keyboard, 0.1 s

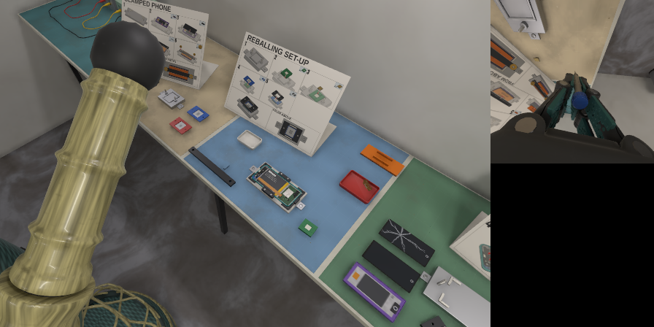R -446 730 923, -36 77 54, -86 -4 -51, 8. Base. Camera 856, -1 81 58, 100 1 0

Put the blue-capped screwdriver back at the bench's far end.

> a2 f12 w1 x2
